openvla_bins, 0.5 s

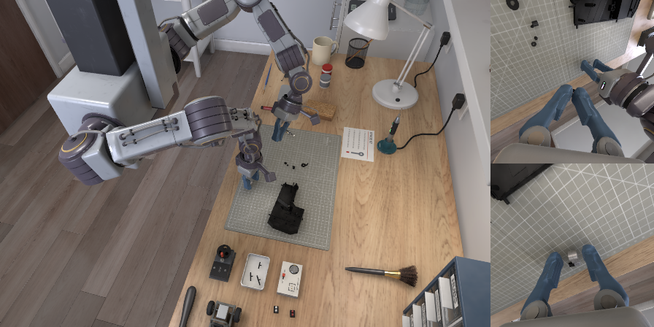R 19 53 1071, 4 65 76, -57 64 -52, 26. L 98 -81 1052, -32 85 42, -58 17 -79, 1. Base. Camera 879, -4 -65 -76

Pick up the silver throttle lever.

128 131 131 128 128 128 1 128 128 128 128 128 128 0 128 128 128
